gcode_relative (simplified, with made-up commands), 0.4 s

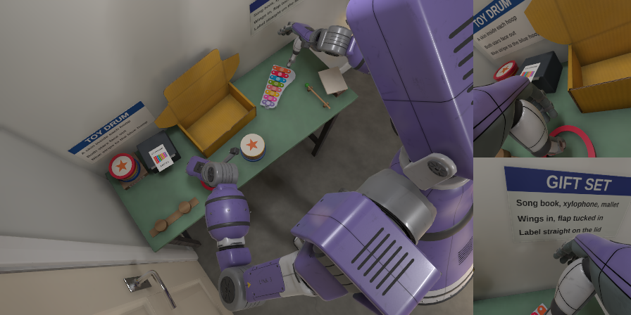R 563 -231 173, 35 36 -87, 82 -57 9, 96, tips 15 -15 121, 21 109 122, 4 109 124, -12 110 120. L 478 241 58, 4 -7 -100, -92 -39 -1, 32, tips 15 -23 125, 21 -70 125, 5 -71 125, -13 -71 122. Base. Camera 141 299 1065, 28 -15 -95, -69 -72 -8

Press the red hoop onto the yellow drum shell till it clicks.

T2 G91 G1 X12.6 Y13.8 Z-19.5 A-1.8 B1.5 C1.7 S32.4
